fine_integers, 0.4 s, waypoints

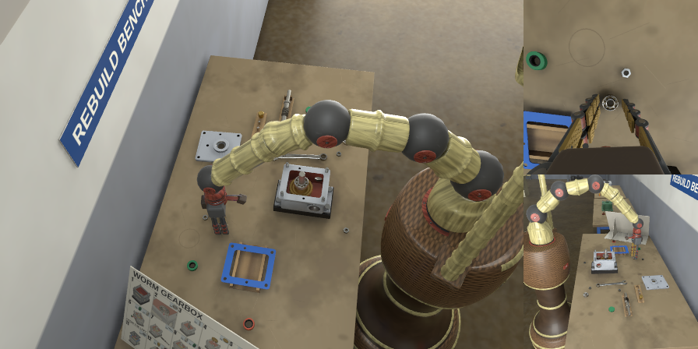R 656 334 30, -1 0 -100, 54 -84 0, 46. Base. Camera 112 830 1465, 32 -43 -85, -84 -55 -4
65558,33395,3046,-30124,-8913,87,4612,0,0,0

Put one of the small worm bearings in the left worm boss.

65488,33368,1828,-30098,-8815,-27,4500,20,76,2
